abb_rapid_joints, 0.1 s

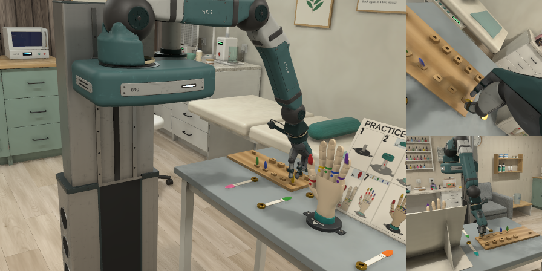R joints -89 81 71 7 -1, 52 599 48, 0 -26 -97, 0 97 -26, 7, tips 15 31 124, 15 63 125, 6 43 74. Torso joints 870. Base. Camera 943 -368 587, -79 52 -31, 54 84 5
MoveAbsJ [-89.3,80.5,70.9,6.6,-0.5], vmax, fine, tool0;
g_MoveTo 6.9;
Set_thumb [14.9,31.2,124.4];
Set_index [15.3,62.7,125.4];
Set_middle [6.1,43.4,74.0];
Set_torso [870.2];
Set_base [0.0,0.0,0.0];

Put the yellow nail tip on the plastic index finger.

MoveAbsJ [-89.4,80.5,71.2,6.5,-0.5], vmax, fine, tool0;
g_MoveTo 1.9;
Set_thumb [14.9,36.2,124.4];
Set_index [15.3,57.7,125.4];
Set_middle [5.7,43.7,74.0];
